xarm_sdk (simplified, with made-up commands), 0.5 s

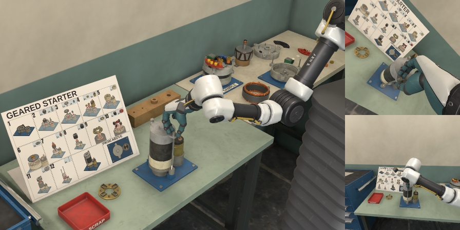R 527 -306 206, 0 0 -100, 33 -94 0, 17, tips 15 30 125, 23 63 126, 6 63 126, -10 40 66, -22 39 60. Base. Camera 1203 754 1107, -44 -70 -56, -86 50 5
arm.set_servo_cartesian([526.6, -306.0, 205.8, 179.9, -0.1, 19.2])
arm.set_gripper_position(154)
arm.move_thumb(15.0, 30.5, 124.6)
arm.move_index(23.4, 62.7, 125.7)
arm.move_middle(6.0, 63.0, 125.6)
arm.move_ring(-9.8, 40.3, 66.1)
arm.move_little(-21.5, 39.1, 59.8)
base.move(0.0, 0.0, 0.0)

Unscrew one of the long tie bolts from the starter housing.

arm.set_servo_cartesian([526.7, -305.9, 205.0, 180.0, -0.1, 19.0])
arm.set_gripper_position(46)
arm.move_thumb(15.0, 36.5, 124.6)
arm.move_index(23.4, 56.7, 125.7)
arm.move_middle(6.0, 57.0, 125.6)
arm.move_ring(-9.9, 40.5, 66.1)
arm.move_little(-21.1, 39.2, 59.9)
base.move(-0.1, 0.1, 0.0)
